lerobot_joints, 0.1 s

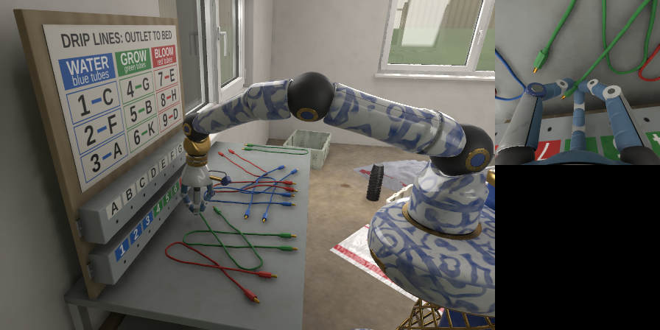R joints 7 67 -42 63 45 62 -78, 611 -280 38, 6 -2 -100, 88 48 4, 6, tips 0 -15 146, 7 6 145, -5 7 143. Torso joints 513. Base. Camera 608 530 529, -16 -90 -40, -98 18 0
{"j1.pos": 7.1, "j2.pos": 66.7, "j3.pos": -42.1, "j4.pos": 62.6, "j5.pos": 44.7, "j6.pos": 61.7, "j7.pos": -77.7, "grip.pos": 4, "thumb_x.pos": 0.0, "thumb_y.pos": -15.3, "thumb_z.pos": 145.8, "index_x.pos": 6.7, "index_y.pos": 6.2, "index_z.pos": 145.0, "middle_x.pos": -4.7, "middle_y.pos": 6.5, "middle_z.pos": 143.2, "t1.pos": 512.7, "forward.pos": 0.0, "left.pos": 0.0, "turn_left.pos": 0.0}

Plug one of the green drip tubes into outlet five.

{"j1.pos": 7.1, "j2.pos": 66.3, "j3.pos": -42.1, "j4.pos": 62.6, "j5.pos": 44.4, "j6.pos": 62.1, "j7.pos": -78.0, "grip.pos": 0, "thumb_x.pos": 0.0, "thumb_y.pos": -1.7, "thumb_z.pos": 139.3, "index_x.pos": -7.5, "index_y.pos": -4.6, "index_z.pos": 134.8, "middle_x.pos": 4.5, "middle_y.pos": -3.0, "middle_z.pos": 135.6, "t1.pos": 512.7, "forward.pos": 0.0, "left.pos": -0.1, "turn_left.pos": 0.0}
